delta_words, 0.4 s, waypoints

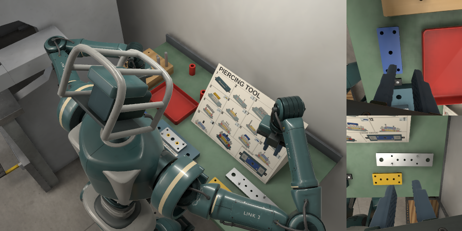R 290 858 506, 1 100 0, 81 0 -58, 24. L -165 1008 905, 0 100 1, 91 -1 42, 24. Base. Camera 1160, -2 80 60, 100 2 0

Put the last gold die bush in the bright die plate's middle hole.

R right 19 up 6 away 11 tipnear 1 cw 9 tipleft 1 L left 8 up 28 away 34 cw 3 open 3
